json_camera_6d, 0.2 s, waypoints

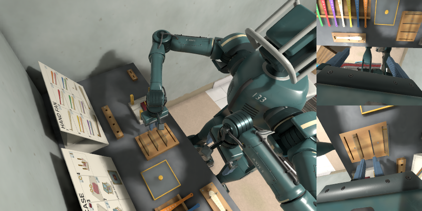R -20 96 1006, -5 59 81, -87 38 -33, 22. L 203 173 748, -4 59 81, -32 -77 55, 110. Base. Camera 1768, 4 -59 -81
{"right": {"position": [-0.020, 0.096, 1.006], "rotation": [0.496, 0.715, -0.492, -0.867, 0.378, -0.326], "gripper": 0.022}, "left": {"position": [0.203, 0.173, 0.748], "rotation": [-0.947, 0.235, -0.218, -0.318, -0.772, 0.550], "gripper": 0.110}, "base": [0.000, 0.000, 0.000]}

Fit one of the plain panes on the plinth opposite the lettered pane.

{"right": {"position": [-0.021, 0.132, 1.004], "rotation": [0.502, 0.711, -0.492, -0.864, 0.383, -0.328], "gripper": 0.022}, "left": {"position": [0.203, 0.173, 0.748], "rotation": [-0.947, 0.235, -0.218, -0.318, -0.773, 0.549], "gripper": 0.110}, "base": [0.000, 0.000, 0.000]}
